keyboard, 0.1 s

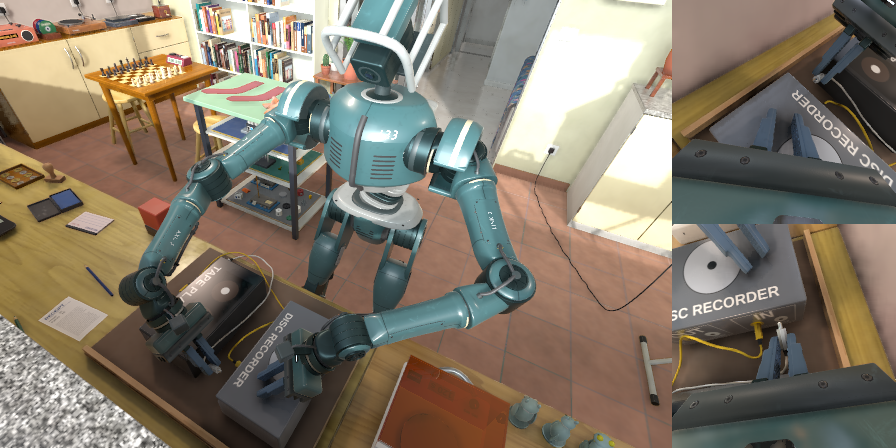R -222 676 322, 52 79 -31, -48 -3 -88, 11. L -103 656 278, -73 67 -11, -14 0 99, 22. Base. Camera 767, 3 66 75, 100 -5 0

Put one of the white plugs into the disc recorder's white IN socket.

R> d1 f3 s1 i1 j4 x11
